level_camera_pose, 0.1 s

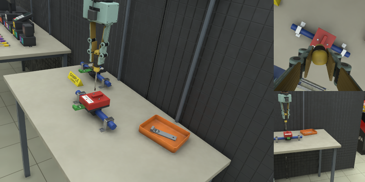R -122 358 934, 0 100 0, 86 0 -50, 32. Base. Camera 651, 7 47 88, 99 -16 0
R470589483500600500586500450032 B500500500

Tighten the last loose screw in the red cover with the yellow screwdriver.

R469589485500600500599500484023
